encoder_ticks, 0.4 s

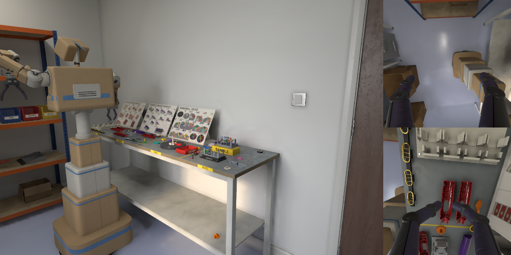R joints 32 13 21 76 0 -109 64, 434 -464 120, 0 0 -100, 4 -100 0, 18, tips 0 -18 146, 0 17 146. L joints 142 48 -124 115 -84 33 -122, 335 351 380, 0 0 -100, 0 -100 0, 126, tips 0 75 146, 0 -74 147. Torso joints 626. Base. Camera -1871 750 501, 69 -70 -19, -72 -70 -1
2407,2197,2283,2912,2044,803,2775,18,0,-18,146,0,17,146,3666,2591,641,3351,1093,2421,664,126,0,75,146,0,-74,147,626,0,0,2048

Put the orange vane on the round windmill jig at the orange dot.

2417,2233,2384,2866,2024,804,2682,18,0,-18,146,0,17,146,3665,2589,641,3349,1093,2421,663,126,0,75,146,0,-74,147,626,0,0,2048
